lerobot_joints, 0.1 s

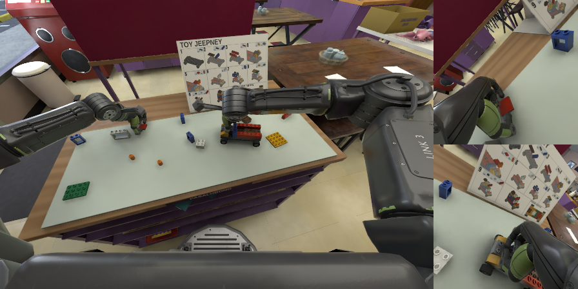R joints 96 24 -101 106 55 -81 94, 507 -42 57, 1 0 -100, 99 -11 1, 0, tips 18 39 104, 19 54 105, 7 44 64, -10 41 57, -21 41 52. L joints 78 63 -87 96 60 -53 42, 558 334 5, 0 0 -100, -100 1 0, 22, tips 16 -21 106, 17 -72 107, 6 -44 74, -10 -40 66, -22 -39 60. Torso joints 274. Base. Head 0 52. Camera 97 2 476, 61 0 -79, 0 -100 0
{"right_j1.pos": 96.4, "right_j2.pos": 23.8, "right_j3.pos": -101.3, "right_j4.pos": 106.2, "right_j5.pos": 55.2, "right_j6.pos": -80.7, "right_j7.pos": 94.2, "right_grip.pos": 0, "right_thumb_x.pos": 18.2, "right_thumb_y.pos": 38.9, "right_thumb_z.pos": 103.7, "right_index_x.pos": 19.4, "right_index_y.pos": 53.6, "right_index_z.pos": 104.7, "right_middle_x.pos": 6.7, "right_middle_y.pos": 43.8, "right_middle_z.pos": 64.3, "right_ring_x.pos": -9.6, "right_ring_y.pos": 41.1, "right_ring_z.pos": 57.4, "right_little_x.pos": -21.3, "right_little_y.pos": 40.5, "right_little_z.pos": 52.1, "left_j1.pos": 78.3, "left_j2.pos": 62.7, "left_j3.pos": -87.3, "left_j4.pos": 95.8, "left_j5.pos": 59.9, "left_j6.pos": -53.1, "left_j7.pos": 41.9, "left_grip.pos": 23, "left_thumb_x.pos": 16.3, "left_thumb_y.pos": -21.2, "left_thumb_z.pos": 106.3, "left_index_x.pos": 16.7, "left_index_y.pos": -72.4, "left_index_z.pos": 107.3, "left_middle_x.pos": 6.4, "left_middle_y.pos": -43.7, "left_middle_z.pos": 74.4, "left_ring_x.pos": -9.9, "left_ring_y.pos": -39.8, "left_ring_z.pos": 66.2, "left_little_x.pos": -21.6, "left_little_y.pos": -38.8, "left_little_z.pos": 59.6, "t1.pos": 274.2, "forward.pos": 0.0, "left.pos": 0.0, "turn_left.pos": 0.0, "pan.pos": 0.0, "tilt.pos": 52.0}

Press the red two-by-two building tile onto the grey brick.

{"right_j1.pos": 96.1, "right_j2.pos": 23.7, "right_j3.pos": -101.7, "right_j4.pos": 106.2, "right_j5.pos": 55.1, "right_j6.pos": -80.6, "right_j7.pos": 94.3, "right_grip.pos": 0, "right_thumb_x.pos": 17.2, "right_thumb_y.pos": 36.9, "right_thumb_z.pos": 105.7, "right_index_x.pos": 18.4, "right_index_y.pos": 55.6, "right_index_z.pos": 106.7, "right_middle_x.pos": 6.7, "right_middle_y.pos": 43.8, "right_middle_z.pos": 65.3, "right_ring_x.pos": -10.6, "right_ring_y.pos": 42.1, "right_ring_z.pos": 58.4, "right_little_x.pos": -21.3, "right_little_y.pos": 40.5, "right_little_z.pos": 53.1, "left_j1.pos": 78.3, "left_j2.pos": 62.6, "left_j3.pos": -87.3, "left_j4.pos": 95.7, "left_j5.pos": 60.0, "left_j6.pos": -53.2, "left_j7.pos": 41.9, "left_grip.pos": 15, "left_thumb_x.pos": 17.3, "left_thumb_y.pos": -26.0, "left_thumb_z.pos": 106.3, "left_index_x.pos": 17.7, "left_index_y.pos": -67.5, "left_index_z.pos": 107.2, "left_middle_x.pos": 6.4, "left_middle_y.pos": -43.7, "left_middle_z.pos": 74.9, "left_ring_x.pos": -10.0, "left_ring_y.pos": -40.3, "left_ring_z.pos": 66.8, "left_little_x.pos": -21.4, "left_little_y.pos": -38.8, "left_little_z.pos": 59.7, "t1.pos": 274.0, "forward.pos": -0.1, "left.pos": 0.0, "turn_left.pos": 0.0, "pan.pos": 0.0, "tilt.pos": 52.0}
